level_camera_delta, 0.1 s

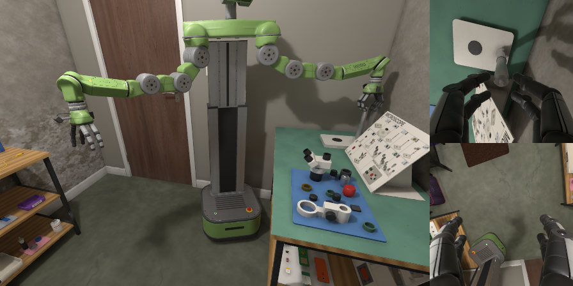R -560 351 779, 4 99 -14, -87 10 49, 126, tips 18 -74 147, 18 74 147, -18 74 147, -18 -74 147. L 913 342 1175, -1 100 -7, 100 0 -9, 37, tips 19 26 146, 18 -26 147, -18 -26 146, -18 26 146. Base. Camera 1348, -1 42 91, 100 3 0

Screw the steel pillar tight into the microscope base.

R500500500500500500500 L509500503500441500499t500500500i500500500m500500500r500500500 B500500500
